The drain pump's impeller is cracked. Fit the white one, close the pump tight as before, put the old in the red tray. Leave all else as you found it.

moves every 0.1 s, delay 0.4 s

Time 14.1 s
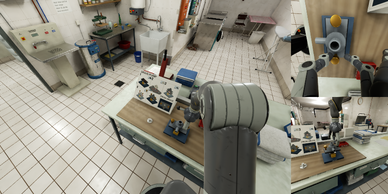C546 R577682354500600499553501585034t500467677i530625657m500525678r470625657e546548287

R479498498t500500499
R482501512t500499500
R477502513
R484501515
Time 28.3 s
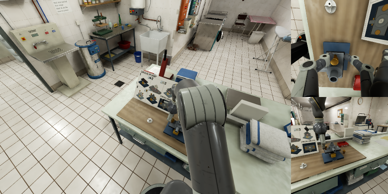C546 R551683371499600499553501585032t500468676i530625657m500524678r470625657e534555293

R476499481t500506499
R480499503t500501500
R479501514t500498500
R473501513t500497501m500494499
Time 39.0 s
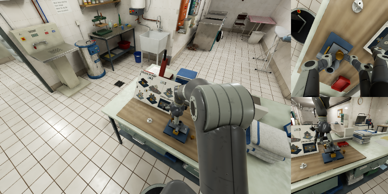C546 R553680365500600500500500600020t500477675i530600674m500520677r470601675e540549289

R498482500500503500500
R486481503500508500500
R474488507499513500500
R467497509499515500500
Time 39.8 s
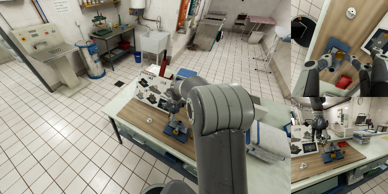C546 R544673367500600500517500599020t500477675i530597676m500520677r470601674e535548287

R491549502501515501500e486525519
R496545500501512501500
R500537500501509500500
R501525500
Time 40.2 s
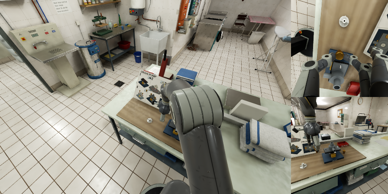C546 R534684370501600499538500593020t500477675i530597676m500520677r470601674e529554291

R500514499
R500506499
hold
hold
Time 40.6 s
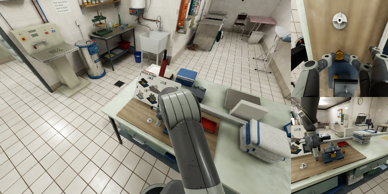C546 R532702370500600499553501585020t500477675i530597676m500520677r470601674e524564299

Rt500512496m500481492r500505497
Rt500504499m500493498r500502499
Rt500499500m500501500r500500501
Rt500498500m500502500r500499500
Rt500497500m500503500
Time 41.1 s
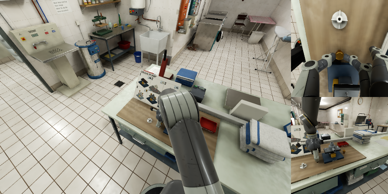C546 R532705371500600500553500585020t500477675i530597676m500520677r470601674e524566301

Rt500496500m500503500
Rt500493500i500513492m500506500r500512492
Ri500520488r500516489
Rt500496500i500520487m500504500r500516489
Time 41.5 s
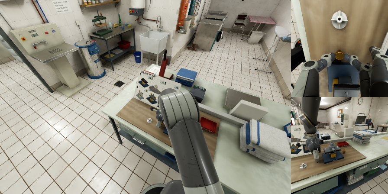C546 R532705371500600500553500585024t500476675i530597676m500522678r470601675e524566301

Ri500515489r500514490
R500498500i500506495r500509493
R500490500i500508493r500505495
R500478500500499500500i500505496r500502498
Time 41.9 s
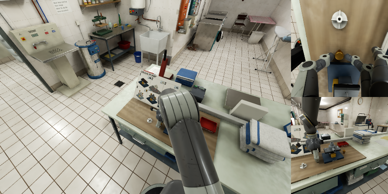C546 R532705371500600500553500585034t500470675i530608670m500527678r470609669e524566300

R502464499500493500500i500505496r500503497
R503455498500487500500r500503497
R508452496500484500500r500505496
R513454494500483500500i500502498
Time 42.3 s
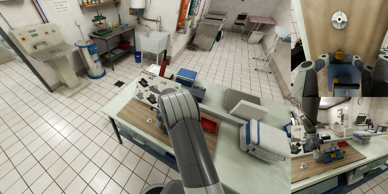C546 R532703371500600500553500585037t500468675i530620661m500529678r470622659e524565300

R520462492500483500500
R526471490499483500500
R532482488499483500500
R537490486500483500500
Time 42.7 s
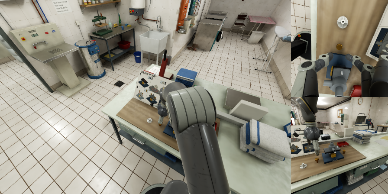C546 R535682370500600501535499594038t500468675i530623659m500529678r470621660e530551289

R542496484500483500500e519491491
R543499483500483500500
R535500486500484499500
R524499491500485499500
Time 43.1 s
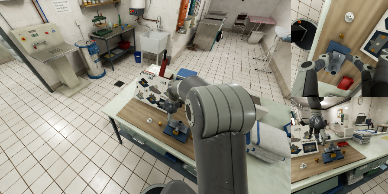C546 R547671365500600502509498600038t500468675i530623659m500529678r470623658e540544283

R511500495499490500500
hold
hold
R501500500
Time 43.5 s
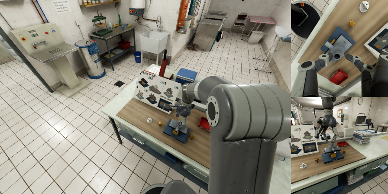C546 R562670359500600502486498599038t500468675i530623659m500529678r470623658e545542280

R501501500
R501510501
R500519501
R500520501500499500500
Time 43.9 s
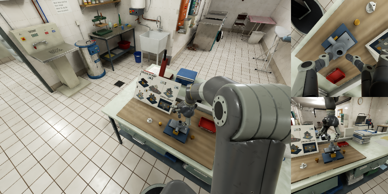C546 R565671358499600501477499597038t500468675i530623659m500529678r470623658e548542280

R500515501
R500508499
hold
hold
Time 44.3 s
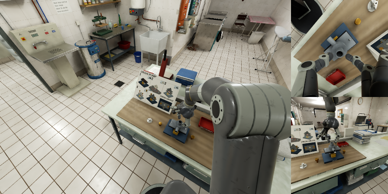C546 R565675358499600501477499597038t500468675i530623659m500529678r470623658e548543283

R500500500
hold
hold
R499500500
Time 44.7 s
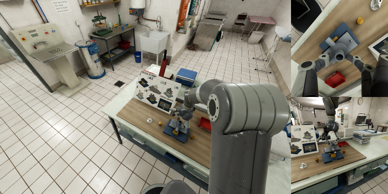C546 R565679358499600501476499597038t500468675i530623659m500529678r470623658e548545285

hold
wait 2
Rt500504500i500502498m500495500r500501499
hold
hold
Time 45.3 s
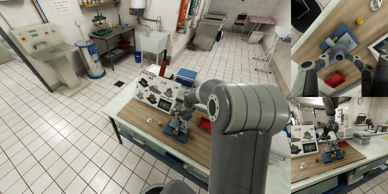C546 R565679358499600501476499597038t500468675i530623659m500529678r470623658e548545285

Rt500504500m500495500r500502498
Rt500504500m500495500
Rm500495500
Rt500501500m500497499
R500500500t500505499i500500499m500491497r500500499
Rt500509497i500496503m500484494r500496503
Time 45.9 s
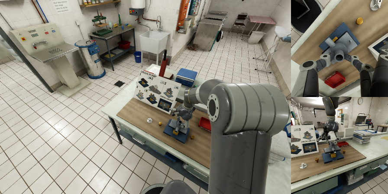C546 R565679358499600501476499597027t500473675i530622659m500523678r470622659e548545285

Rt500511496i500493506m500483493r500493506
R500496500t500512496i500493505m500482493r500493505
R500488500i500495504r500495504
R501480500i500496503m500483494r500496503
R502473500i500494504r500494504
R512476503i500497502r500497502
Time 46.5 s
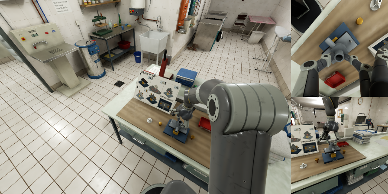C546 R565679358499600501476499597024t500474675i530615665m500521678r470615665e548545285

R527484508
R539493515i500499501r500499501
R545497523
R541502528
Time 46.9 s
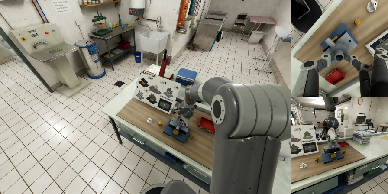C546 R566670358499600502476498597023t500474675i530608670m500521678r470608670e549542280

R532508532i500501499r500501499
R522517532
R515526529e507529527
R511535523i500497502r500497502e505530525
